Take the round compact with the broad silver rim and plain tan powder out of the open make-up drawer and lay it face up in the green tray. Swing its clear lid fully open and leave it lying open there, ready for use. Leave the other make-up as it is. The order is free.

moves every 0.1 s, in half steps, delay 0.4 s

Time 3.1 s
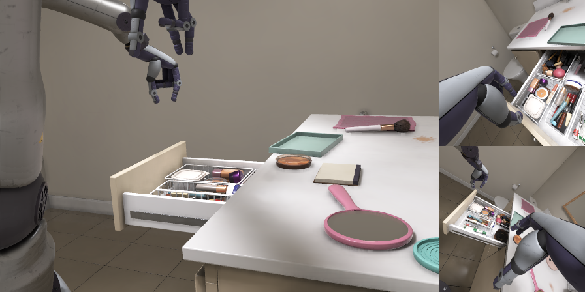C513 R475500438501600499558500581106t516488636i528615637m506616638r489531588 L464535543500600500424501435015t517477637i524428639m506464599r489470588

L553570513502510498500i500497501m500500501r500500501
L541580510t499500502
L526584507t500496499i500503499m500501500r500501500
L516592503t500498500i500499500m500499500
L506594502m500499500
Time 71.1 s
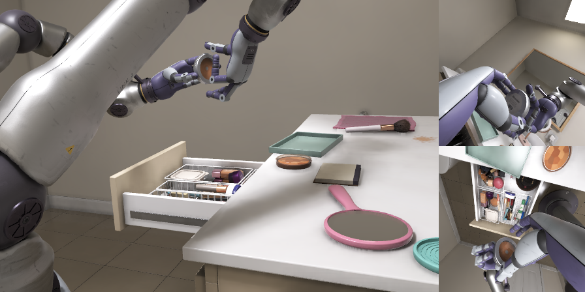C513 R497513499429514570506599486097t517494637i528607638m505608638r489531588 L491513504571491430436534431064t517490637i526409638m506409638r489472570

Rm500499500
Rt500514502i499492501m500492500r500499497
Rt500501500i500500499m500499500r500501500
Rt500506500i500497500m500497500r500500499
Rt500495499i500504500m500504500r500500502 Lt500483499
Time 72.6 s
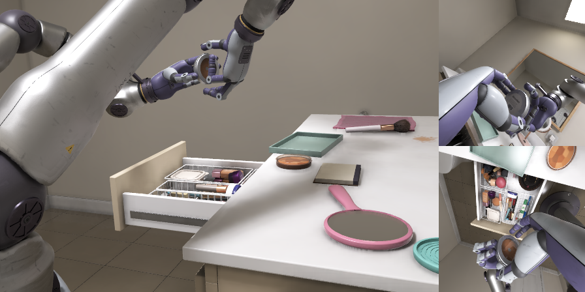C513 R495513501429514570508599488085t517500637i527603638m506602638r489531588 L491513504571491430436534431064t516490637i526410638m505409638r489472570

Rt500504500i500496500m500495500
Rt500504500i500496500m500495500
Rt500499500i500496500m500499500
Rt500499500i500495500
Ri500495500
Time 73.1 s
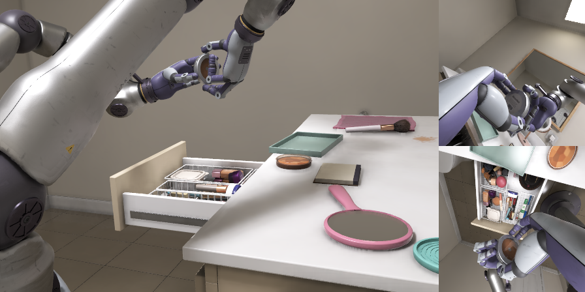C513 R495513501429513570507599488072t517507637i527597638m505594638r489531588 L491513504571491430436534431063t516489637i526410638m505409638r489472570

Rt500504500i500499500m500497499
Rt500515500i500494500m500492499r500499496
Rt501525498i499489499m500488498r500498495
Rt501527497i499487499m500486497r500498495
Rt501527496i499485498m500484496r500499495
Ri499484498r500499495
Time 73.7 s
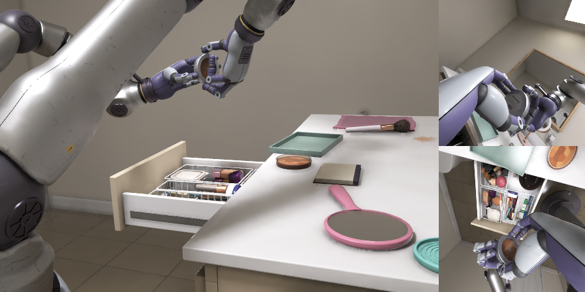C513 R495513501429513570507599488068t517507637i526592638m505592638r489531588 L491513504571491430436534431063t516489637i526410638m506410638r489472570

Rr500499495
Rr500499495
Rt502531495i499483498m500482496r500499495
Rt502538492i498479497m500479495r500499495
Rt502539492m500478495r500500495
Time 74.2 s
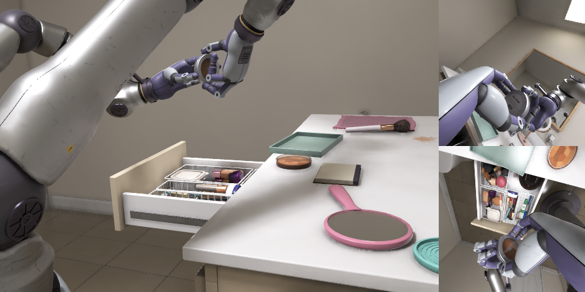C513 R495513501429514570507599488063t517511637i526591638m506591638r489528580 L491513504571491430436534431063t516489637i526410638m506410638r489472570

Rm500478494
Rr500501497
hold
hold
Rt501520498i499489499m500489498
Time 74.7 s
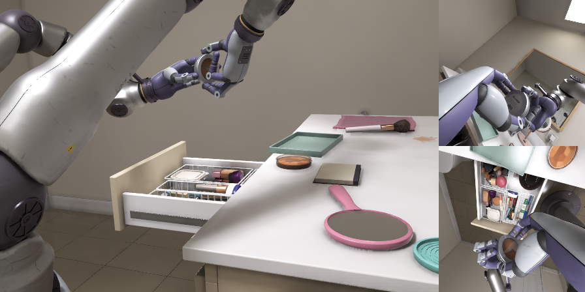C513 R495513501429514570507599488063t517511637i526590638m506591638r489527572 L491513504571491430436534431063t516489637i526410638m506410638r489472570

Rt500500499i500499500m500499500r500500501
Rt500499500i500501500m500501500
Rt500499500i500502500m500502500
Rt500499500i500502500m500502500
Rt500499500i500502500m500502500
Rt500493500i501508500m500508500r500500506
Rt499490500i501510500m500510500r500501510
Rt499493500i501507500m500507500r500501512
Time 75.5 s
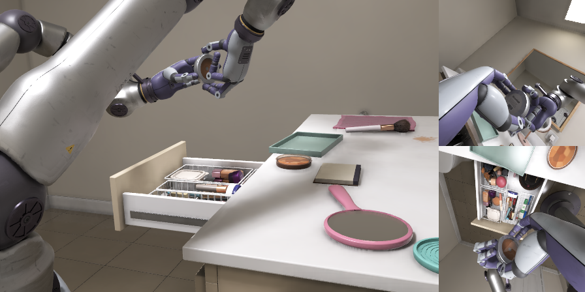C513 R495513501429514570507599488068t517508637i526593638m506593638r489528571 L491513504571491430436534431063t516489637i526410638m506410638r489472570

Rt500498500r500502510
Rt500501500r500502507
hold
Rr500501502
hold
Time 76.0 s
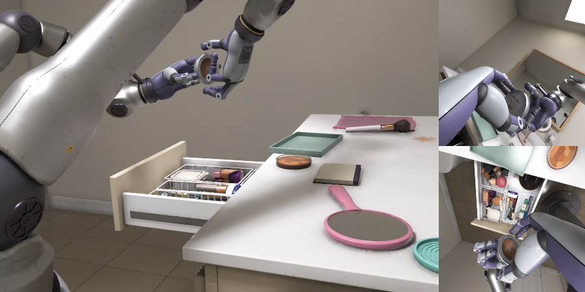C513 R495513501429513570507599488087t516499637i527602638m505603638r489529582 L491513504571491430436534431063t516489637i526410638m505410638r489472570

Rr500500501
R500500500502500502500t500505500i500495500m500495500
R502500498506500506500
R502500498506502506500t500505500m500495500
R502500498t500505500i500496500m500495500
Rt500505500i500495500m500495500
Rt500505500m500495500
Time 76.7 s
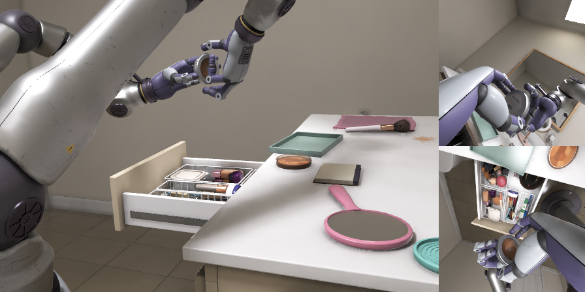C513 R495513501429512570506599489081t517503637i527600638m505600638r489531588 L491513504571491430436534431063t516489637i526410638m506410638r489472570

Rt500505500i500495500m500495500
Rt500499500i500500499m500500499
Rt501514500i500494500m500493499r500500498
Rt502530496i499486499m500485497r500498495
Rt503542491i498480498m500479495 Lt503472496
Rr500499495
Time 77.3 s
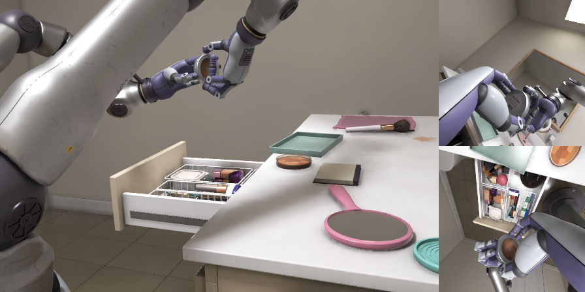C513 R496513500430509571504600491069t517509637i526594638m505594638r489531588 L491513504571491430436534431063t516489637i526410638m506410638r489472570

Rt502541491i498478498m500477495r500499495
Rt502540491i498478497r500499495
Rr500499495
Rr500499495
Rm500478494r500499495
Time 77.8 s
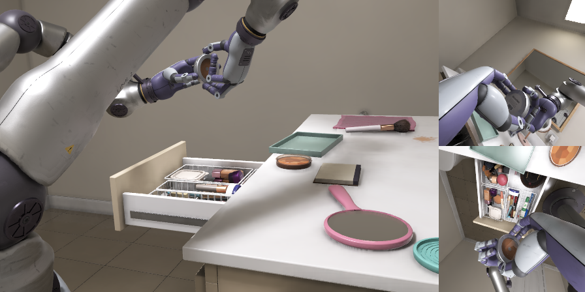C513 R495513500430509571504600491065t517511637i526592638m506593638r489529583 L491513504571491430436534431063t516489637i526410638m506410638r489472570

Rt502541490r500500495
hold
Rr500500497
hold
Rt501521498i499489499m500489498r500500499
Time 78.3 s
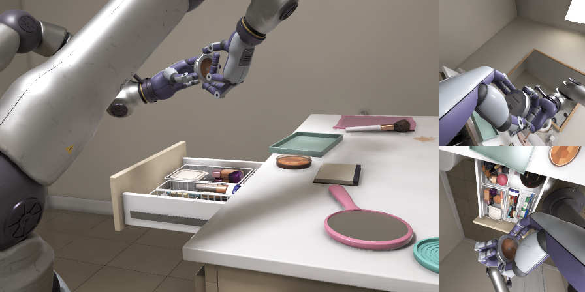C513 R496513500430509571504600491064t517511637i526592638m506592638r489527575 L491513504571491430436534431063t517489637i526410638m506410638r489472570

Rt500500501i500499500m500499500r500500501
Rt500499500i500501500m500501500
Rt500499500i500502500m500502500
Rt500500499i500503500m500503500
Rt500499500i500503500m500503500
Rt500492500i501507500m500507500r500501507
Rt500494500i500505500m500505500r500501510
Rt500497500i500502500m500502500r500502510
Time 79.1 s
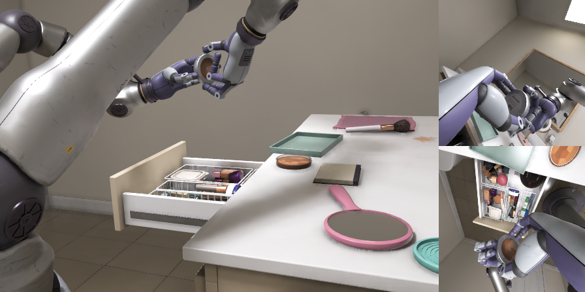C513 R496513500430509571504600491070t517508637i526594638m505594638r489527572 L491513504571491430436534431063t517490637i526410638m506410638r489472570

Rt500501500r500502509
Rt500502500r500502506
Rr500501504
Rr500501502
Rt500501500
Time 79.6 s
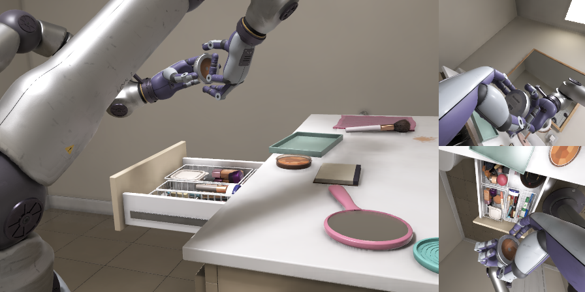C513 R496513500430509571504600491081t517502637i527599638m506600638r489529582 L491513504571491430436534431063t517490637i526410638m506410638r489472570

hold
Rt500505500i500495500m500495500r500500501
R498500502498498498500
Rt500505500i500495500m500495500
R498500502498500498500t500505500i500495500m500495500
R500500500t500499500i500495500m500495500
Ri500499500m500499500
Rt500515500i500494500m500493499r500499498 Lt501472496
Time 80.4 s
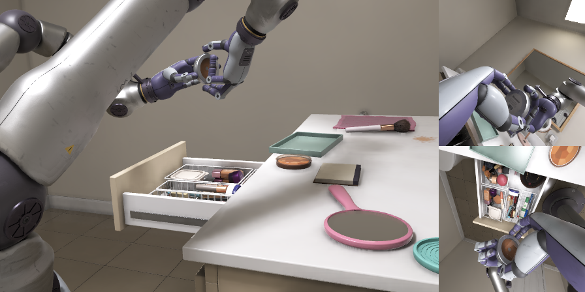C513 R495513500429510570504599491072t517507637i527595638m506596638r489531588 L491513504571491430436534431063t517490637i526410638m505410638r489472570

Rt501532496i499487499m500487497r500498495
Rt503543492i498480498m500480495
Rt503540492r500499495
Rt503540491i498477497m500477494r500499495
Rr500499495
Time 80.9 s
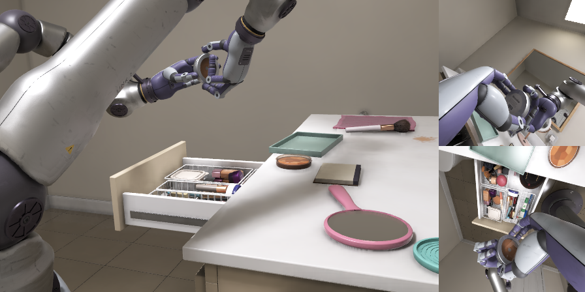C513 R495513501429511570505599490068t517508637i526592638m505592638r489530588 L491513504571491430436534431063t517490637i526410638m505410638r489472570

Rr500499495
Rr500499495
Rr500499495
Rr500499495
hold
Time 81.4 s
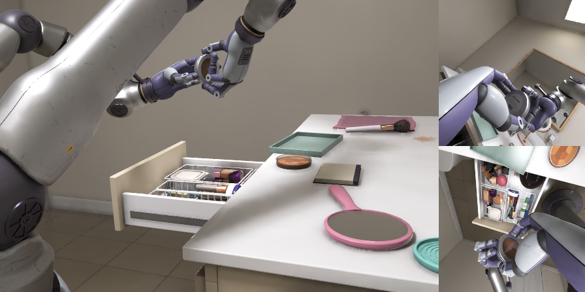C513 R495513501429511570505599490062t517513637i526591638m505592638r489528580 L491513504571491430436534431063t517490637i526410638m505410638r489472570

Rt501520498i499488499m500488498r500500499
Rt500500499i500501500m500501500r500501503
Rt500499500
Rt500499500i500502500m500502500r500500502
Rt500499500i500502500m500502500
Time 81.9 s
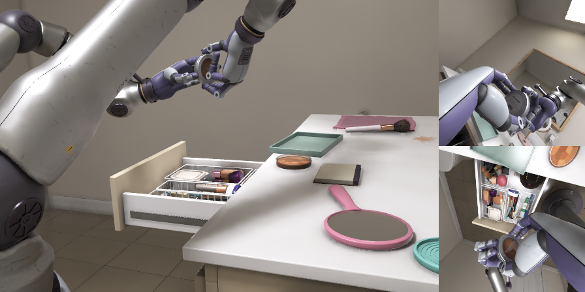C513 R495513501429511570506599490063t517512637i526591638m506592638r489527573 L491513504571491430436534431063t517490637i526410638m506410638r489472570

Rt501499500i500503500m500503500
Rt501493500i501507500m500507500r500501505
Rm500505500r500502509
Rt500495500i500502500m500502500r500502509 Lt500472496i500514499
Rt499500500r500502507
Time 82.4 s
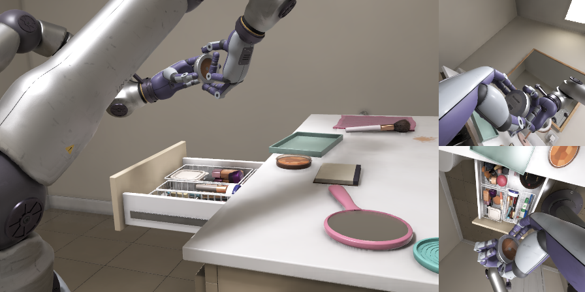C513 R495513501429511570506599490070t516508637i526594638m506594638r489527575 L491513504571491430436534431063t517490637i526410638m505410638r489472570

Ri500499500r500502505
hold
Rt500501500
hold
hold
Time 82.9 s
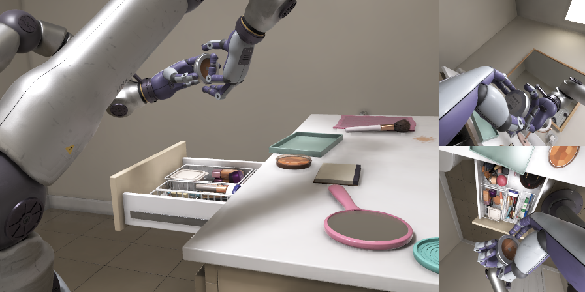C513 R495513501429511570505599490080t517502637i527599638m505599638r489529586 L491513504571491430436534431063t516489637i526410638m505410638r489472570

R500500500502500502500t500505500i500496500m500495500 Lt503462492i499520497m500520495
R500500500504500504500 Lt504459491i499521496m500521494
Rt500505500i500496500m500495500 Li499521496
Rt500505500i500496500m500495500 Li499521497
Ri500496500m500495500
Rt500499500i500496500m500500499
Rt501514500i500494500m500493499r500500498
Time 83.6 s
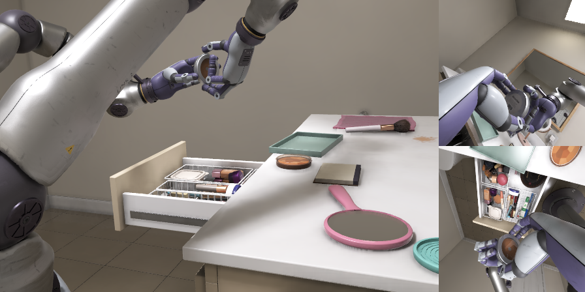C513 R495513501429509570504600491071t517507637i527596638m505595638r489531588 L491513504571491430436534431063t516489637i526410638m505410638r489472570

Rt501530496i499487499m500485496r500498495
Rt503542492i499481498m500479495
Rr500499495
Rt503540491i498478497m500477494r500499495
Rt502539491m500476494r500499495
Rr500499495
Rr500499495
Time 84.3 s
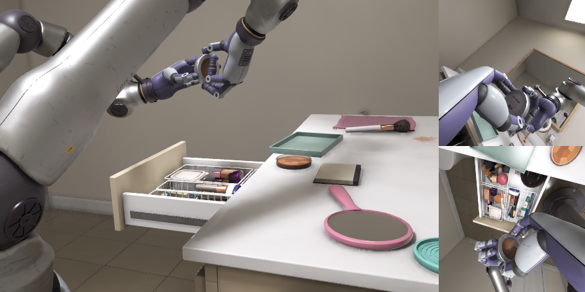C513 R495513501429509570504600491064t517512637i526592638m505592638r489529584 L491513504571491430436534431063t516489637i526410638m505410638r489472570

Rr500499495
Rr500500495
hold
R504500496 L498500504
L496500504
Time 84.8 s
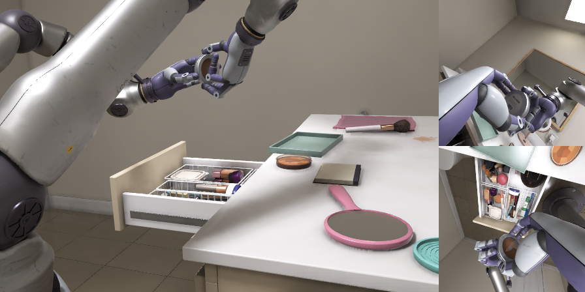C513 R495513501429509570504600491062t517513637i526592638m506592638r489528577 L491513504571491430436534431063t516489637i526410638m506410638r489472570

R506500494 L496500506
hold
Rm500477494r500500499 L496500506
hold
hold
R508500494 L494500508
L493500510
R508500492
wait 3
R510500493 L491500510t504459490i499521496
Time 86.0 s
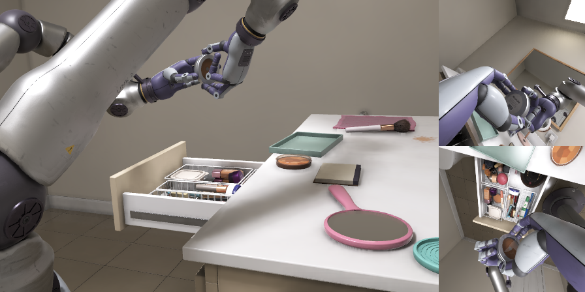C513 R495513501429509570504600491063t517513637i526592638m506592638r489528571 L491513504571491430436534431063t516489637i526410638m506410638r489472570

L491500512
L491500512
hold
hold
R513498491 L491500512
R515498489
hold
L489500513
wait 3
R515500489 L489502515
hold
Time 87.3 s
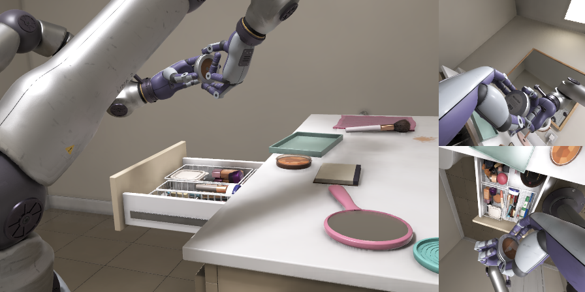C513 R495513500429508570503600491063t517513637i526592638m505592638r489528571 L491513504571491430436534431063t517489637i526410638m506410638r489472570

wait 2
R515500491 L491500512
R512500493 L493500510
R510500495 L495500510
R508500496 L496500508
R506500496 L498498506
R504500498 L498498504
R502500500 L500498502
L500500500
R500500500
hold
R500500500
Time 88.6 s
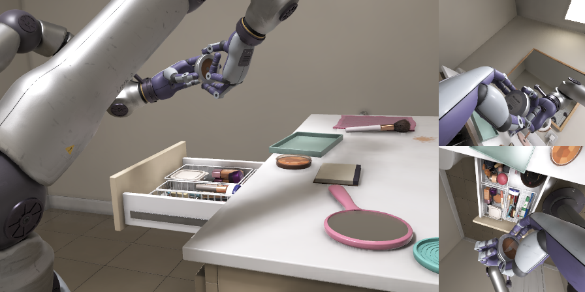C513 R495513501429509570504600491062t517513637i526592638m505592638r489528571 L491513504571492430436534431063t516489637i526410638m505410638r489472570

hold
Lt502468495i499516498m500516496
Lt501489500i500505500m500506499
Lt500501500i500499500m500499500
Lt500501500i500499500m500499500
Lt500501500i500498500m500498500
Lt501501500i500498500m500498500
Lt501505499i501494500m500494500r500500503
Lt501509500i501490500m500489500r500499510
Lt500508500i501490500m500490500r500499512
Lt500504500i500495500m500495500r500498511
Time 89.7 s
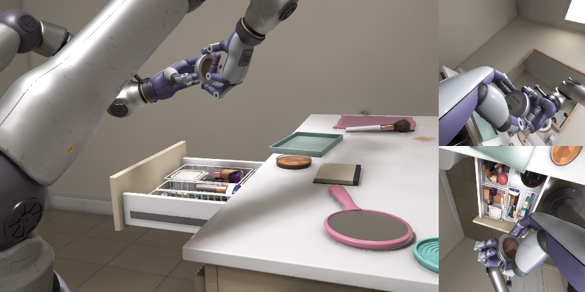C513 R495513501429509570504600491062t517513637i526592638m505592638r489528571 L492513504571491430436534431068t516492637i526408638m506408638r489472570

Rt503540490 Li500499500r500498508
Lt500499500m500501500r500498506
hold
hold
L500494500504500502500
